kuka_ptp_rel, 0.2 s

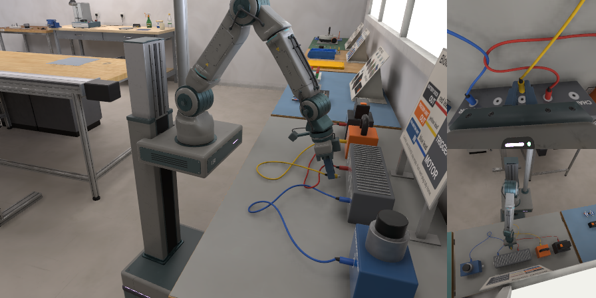R joints 6 29 -2 116 19 17 -32, 582 -54 56, 33 3 -94, -12 99 -1, 13. Torso joints 505. Base. Camera 660 -1007 566, -39 81 -43, 90 43 0

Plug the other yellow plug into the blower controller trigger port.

PTP_REL {A1 0.00, A2 0.14, A3 -0.02, A4 -0.23, A5 -0.01, A6 0.10, A7 0.01}
GRIP(0.0)
